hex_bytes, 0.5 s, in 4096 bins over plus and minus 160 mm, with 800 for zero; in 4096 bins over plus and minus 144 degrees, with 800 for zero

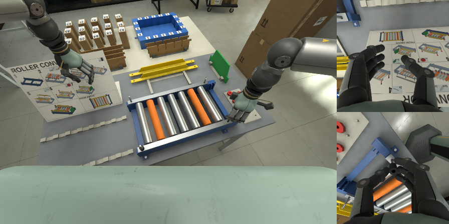R 300 537 291, -2 100 -6, -33 -7 -94, 16, tips 0 -16 144, 23 12 146, 0 17 147, -23 12 146. L -400 464 447, 0 100 0, -98 0 -18, 38, tips 0 29 145, 23 -27 147, 0 -27 147, -23 -27 146. Base. Head 0 60. Camera 678, 0 87 50, 100 0 0

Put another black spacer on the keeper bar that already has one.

8027F58A1800800800FE5800800800800800800800800800800800800800800800800800800B1D800800800800800800800800800800800800800800800800800
